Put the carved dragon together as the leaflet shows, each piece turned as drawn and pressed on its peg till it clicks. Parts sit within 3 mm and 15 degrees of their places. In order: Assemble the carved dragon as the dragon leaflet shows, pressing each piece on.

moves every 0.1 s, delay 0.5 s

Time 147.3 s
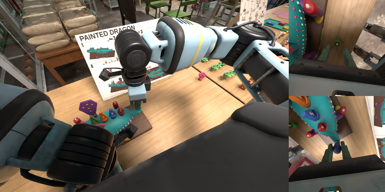C553 R494589309500600499483501598026e569541326 L478604259500600500556500417042e409512262

R501503500 L500511500
R501506501 L500521500500500501500e507512508
R501510501 L500525500e508514509
R500511500 L500523501e505515507
R500512500 L500517500e504511505
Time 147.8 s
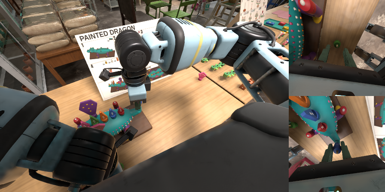C553 R494589309500600499483501598026e569541326 L478606259500600500556500417042e410515263

R500512500 L500508500e501507502
R500508500 L500502500e500502501
L500501500e500501500
Le500499500
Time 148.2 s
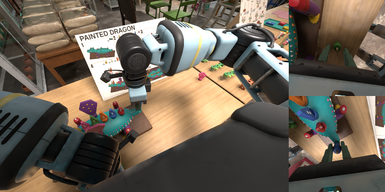C553 R494592309500600499483501598026e569542326 L478613259499600500556501417042e412519266

L500501500499500500460
L500499502500500500460
L500501500500500500460
hold
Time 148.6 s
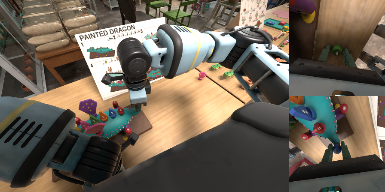C553 R494594310500600500483500598026e569544327 L478618259499600500556501417042e413523268

hold
R500503500
R500500500
R500499500
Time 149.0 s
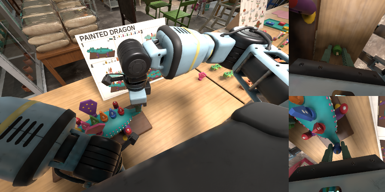C553 R494594309500600500483500598026e569544326 L478618260499600500556500417027e413523267

hold
hold
R500499500500500500510
hold
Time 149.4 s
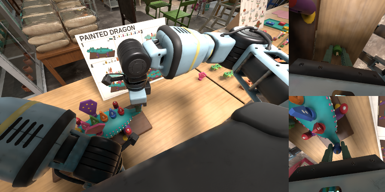C553 R494594309500600499483501598026e569544326 L478618259499600500556501417026e413523267

hold
hold
R500493500
R500480501
R506470505500501500490 L502493501
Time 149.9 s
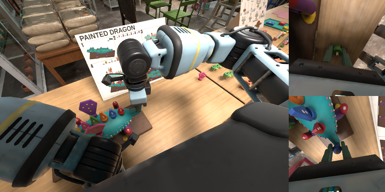C553 R494594309500600499483501598034e569544326 L478618259499600500556501417026e413523267

R515468511500503500500 L505480503
R528474520500504500500e530484496 L513468511500501500500
R541483529500505499500 L525461523
R549491535500507499500 L532459533499502500500
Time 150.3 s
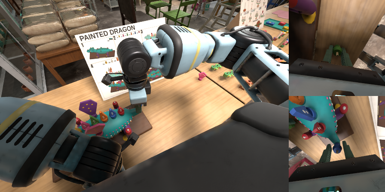C553 R494592309500600499483501598036e569542326 L478618259499600500556501417026e413523267

R552498537500507500500 L532460540500502500500
R552503537500507500500 L527463547500502500500
R551506536500507500500e543503481 L519466552500503500500e518494504
R550508537501507499500e538502480 L510469555500503500500e513497503
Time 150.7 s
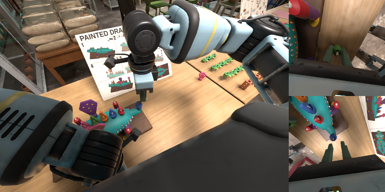C553 R501580314500600500486500599026e577537325 L481610262500600501556501417026e414518266

R550510536501507499500e533503481 L501474557501502499500e510500503
R550512536500507499500 L494482551501502499500
R551513536500507500500 L491492540
R550515536501507500500 L493501525
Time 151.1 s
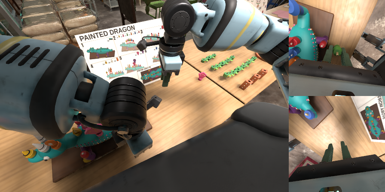C553 R526579331500600499498501600026e603538317 L495591282500600499553500415026e424511268

R549516535501507500500 L497506510
R549517535501507499500 L499506502
R548518534501507499500e506501495 L500505500
R543520530501506500500 L500504500
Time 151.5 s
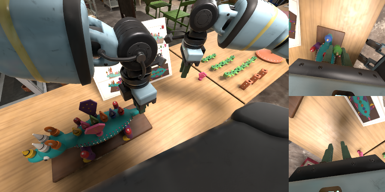C553 R548583347500600499508501600026e615540309 L495580304501600500550499413026e427512269

R532519523501505500500
R520517515
R507512506
R501508502
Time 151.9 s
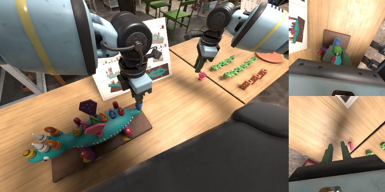C553 R570591362500600500519500598026e620542305 L494582308500600500550500413026e428514270

R499505500
hold
hold
hold
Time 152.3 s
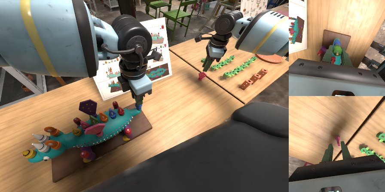C553 R582598371500600500525500597026e621543304 L494583308500600500550500413026e428514270

R500511499500501500500 L500503500
R500522499500502500500 L500507500
R500528500 L501510500
R499528500 L501511500
